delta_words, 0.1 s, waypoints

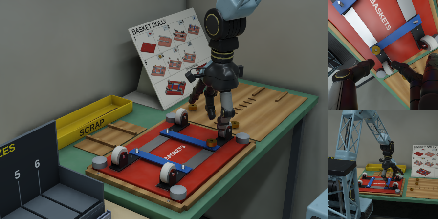R 152 586 1272, -2 100 6, -31 -7 95, 42, tips 0 -34 176, 30 115 165, 0 31 177, -30 118 163. Base. Camera 695, 0 40 91, 100 -1 0

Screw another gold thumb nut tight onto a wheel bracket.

R right 42 up 13 away 85 tipnear 1 cw 26 close 1t500500500i500505496m500500500r500507494 B500500500
